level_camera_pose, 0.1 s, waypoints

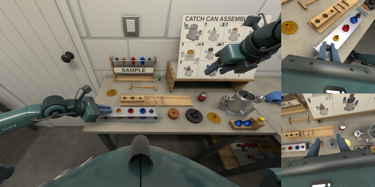R 280 217 330, -5 86 50, 100 0 9, 50. L -156 416 296, 63 66 41, 54 1 -84, 12. Base. Head 0 46. Camera 477, 0 72 70, 100 0 0
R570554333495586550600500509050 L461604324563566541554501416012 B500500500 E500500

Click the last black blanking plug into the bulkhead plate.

R570554333494586550600501509050 L461605325562566542554502416000 E499500
